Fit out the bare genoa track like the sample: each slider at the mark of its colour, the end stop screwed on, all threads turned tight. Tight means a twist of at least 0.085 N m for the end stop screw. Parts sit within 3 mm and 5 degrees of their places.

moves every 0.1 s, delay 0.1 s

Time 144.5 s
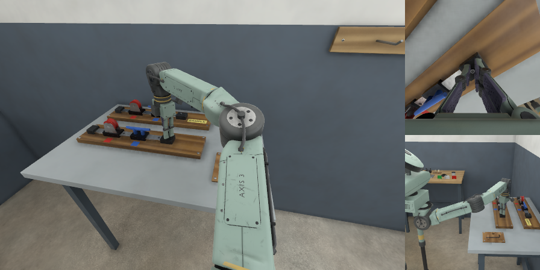C536 R459602393499600499564500423008e519553325

hold
R500500500500500500514
hold
hold
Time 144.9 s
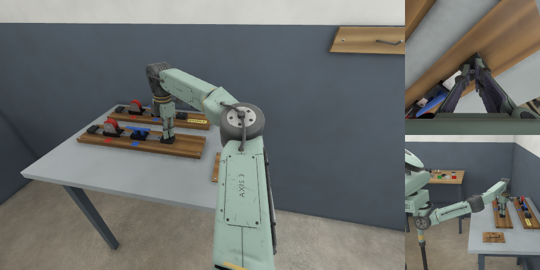C536 R459602392499600499563500423013e519553325

hold
hold
hold
R500500500500500500523
R500495500
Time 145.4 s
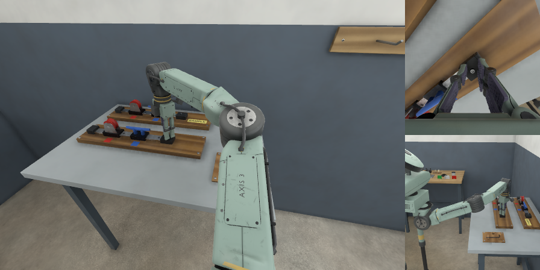C536 R459602393499600499563500423022e519553325

R500489500501500501540
R500481497506500502540
R502476494512500503540
R504476490520500506535e548492483
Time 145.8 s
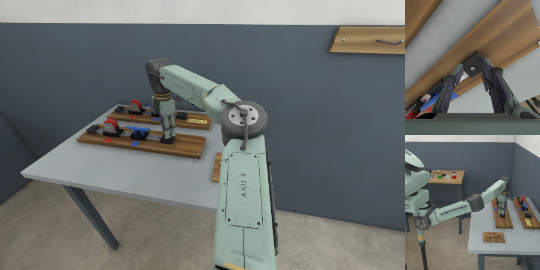C536 R459597392498600503563504423045e521550324

R505477487527500508500e562505480
R505479485532500510500e564509475
R504480483533500510500e557515475
R504481482531500509500e548516476
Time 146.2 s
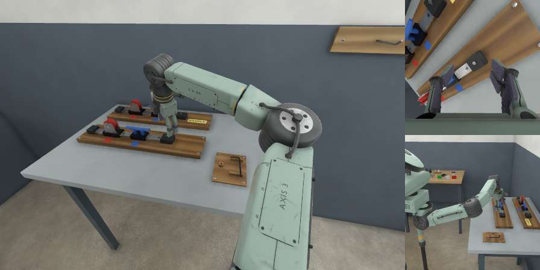C536 R462586386486588545560544433080e549551313

R503483484528499509500
R502489489521499506500
R501493493513499504500
R500497497506500502500
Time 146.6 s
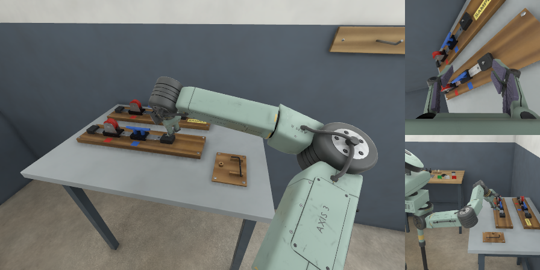C536 R463580381477564573554571455080e561555305

R500499499
hold
hold
hold
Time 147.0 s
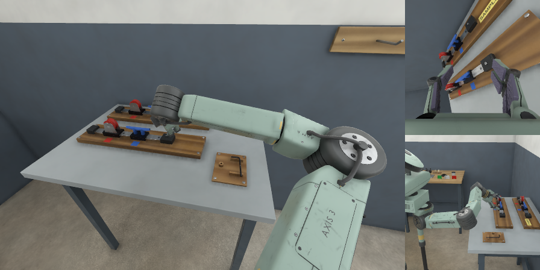C536 R463579380476562575553573457080e562555305

hold
hold
hold
hold
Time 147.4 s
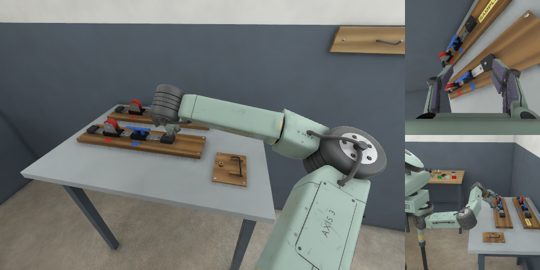C536 R463579380477562575553573457080e562555305

hold
hold
hold
hold
